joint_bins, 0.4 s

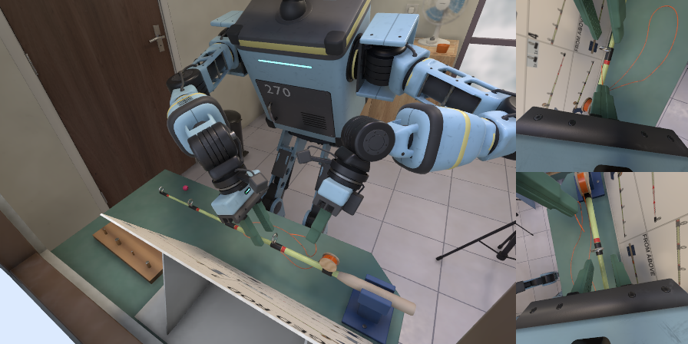R joints 110 -10 -82 49 -86 70 -36, 570 175 113, -1 46 -89, 100 3 0, 32. L joints 99 65 -72 119 -114 68 -33, 538 273 132, 50 -19 -85, -87 -6 -49, 0. Torso joints 398. Base. Camera 874 391 562, -64 -46 -61, -55 84 -5

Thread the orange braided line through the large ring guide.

128 128 128 129 128 128 129 75 129 117 121 112 125 119 116 0 128 128 128 128
